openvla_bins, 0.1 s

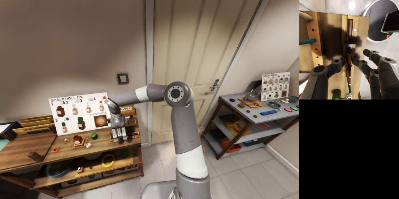R -214 252 752, 2 85 53, 21 51 -83, 16, tips 0 -21 176, 30 50 183, 0 19 178, -30 51 184. Base. Camera 720, 0 -79 -61

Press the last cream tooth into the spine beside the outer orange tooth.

129 116 122 128 128 128 27 128 128 128 128 128 128 128 128 128 128 128 128 128 128 128
